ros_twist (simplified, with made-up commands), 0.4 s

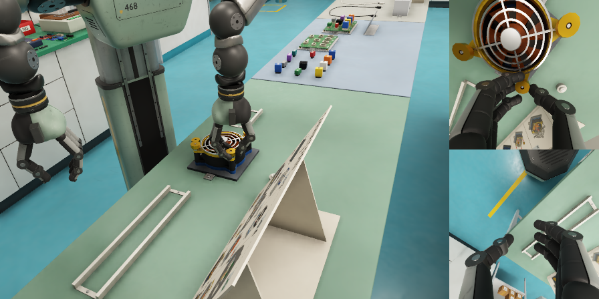R 366 -386 162, -1 0 -100, 29 96 0, 35, tips 0 -27 145, 23 25 147, 0 25 147, -23 24 147. L 455 -8 80, -2 -4 -100, 60 80 -5, 19, tips 0 16 144, 23 -8 144, 0 -21 147, -23 -9 144. Base. Camera 1059 -461 573, -68 49 -54, 62 78 -8

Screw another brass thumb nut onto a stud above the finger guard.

right_twist: {linear: {x: 0.000, y: 0.000, z: 0.000}, angular: {x: 0.00, y: 0.00, z: 0.00}}
right_gripper: {position: 0.034}
right_thumb: {thumb_x: 0.000, thumb_y: 0.000, thumb_z: 0.000}
right_index: {index_x: 0.000, index_y: 0.000, index_z: 0.000}
right_middle: {middle_x: 0.000, middle_y: 0.000, middle_z: 0.000}
right_ring: {ring_x: 0.000, ring_y: 0.000, ring_z: 0.000}
left_twist: {linear: {x: -0.002, y: -0.003, z: -0.001}, angular: {x: -0.01, y: -0.01, z: -2.05}}
left_gripper: {position: 0.004}
left_thumb: {thumb_x: 0.000, thumb_y: 0.011, thumb_z: 0.005}
left_index: {index_x: 0.000, index_y: -0.005, index_z: 0.000}
left_middle: {middle_x: 0.000, middle_y: -0.004, middle_z: 0.000}
left_ring: {ring_x: 0.000, ring_y: -0.007, ring_z: 0.003}
cmd_vel: {linear: {x: 0.001, y: -0.001}, angular: {z: -0.002}}
